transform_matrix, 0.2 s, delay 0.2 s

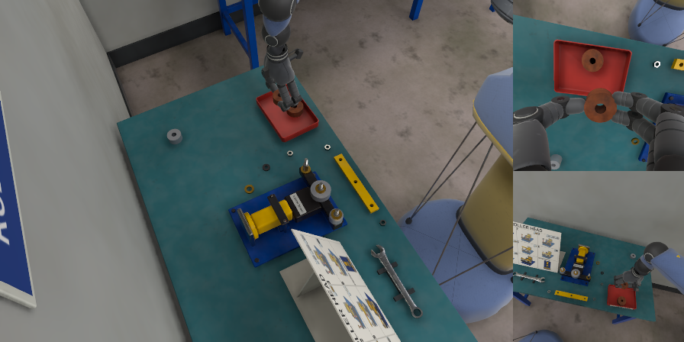R 613 -476 137, 0 1 -100, -18 98 1, 37, tips 0 -30 159, 15 29 160, -15 29 160. Base. Camera 909 352 1182, -11 -50 -86, -93 35 -8
matrix: -0.983 -0.184 -0.001 0.613 -0.184 0.983 0.006 -0.476 0.000 0.006 -1.000 0.137; gripper: 0.037; thumb: 0.000 -0.030 0.159; index: 0.015 0.029 0.160; middle: -0.015 0.029 0.160
base: 0.000 0.000 0.000

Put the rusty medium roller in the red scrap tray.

matrix: -0.993 -0.118 0.000 0.612 -0.118 0.993 0.004 -0.501 0.000 0.004 -1.000 0.077; gripper: 0.022; thumb: 0.000 -0.018 0.153; index: 0.015 0.019 0.156; middle: -0.015 0.019 0.156
